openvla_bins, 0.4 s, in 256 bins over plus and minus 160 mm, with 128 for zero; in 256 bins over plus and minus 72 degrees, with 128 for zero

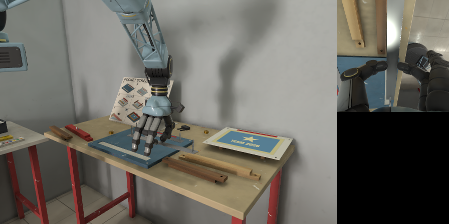R -35 112 904, -2 98 18, -61 13 -78, 22, tips 0 -25 159, 30 95 176, 0 20 161, -30 95 176. Camera 433, -2 -97 -25

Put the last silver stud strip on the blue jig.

63 116 182 125 128 130 11 128 128 128 128 128 128 128 128 128 128 128 128
